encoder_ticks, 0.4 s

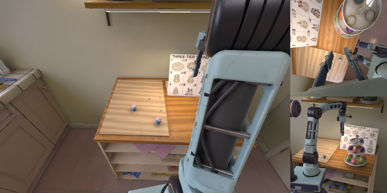R joints 5 14 -26 83 6 83 40, 448 -210 309, 0 -1 -100, -95 -32 0, 45. Torso joints 327. Base. Camera 2 122 620, 73 -11 -67, -15 -99 0
2109,2210,1749,2997,2114,2997,2501,45,327,0,0,2048

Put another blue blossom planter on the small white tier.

2024,2203,1811,3088,2100,2908,2521,49,327,0,0,2048
